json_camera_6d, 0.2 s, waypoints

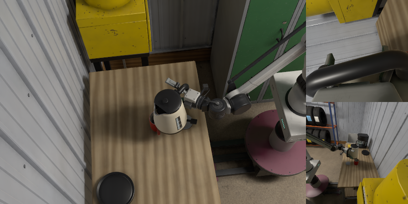R 70 -61 1758, -85 -38 37, 14 51 85, 121. Base. Camera 1793, -5 -46 -89
{"arm": {"position": [0.070, -0.061, 1.758], "rotation": [0.510, -0.772, 0.380, 0.144, 0.512, 0.847], "gripper": 0.121}, "base": [0.000, 0.000, 0.000]}

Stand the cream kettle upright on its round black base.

{"arm": {"position": [0.029, -0.009, 1.732], "rotation": [0.497, -0.756, 0.427, 0.128, 0.550, 0.825], "gripper": 0.126}, "base": [0.000, 0.000, 0.000]}
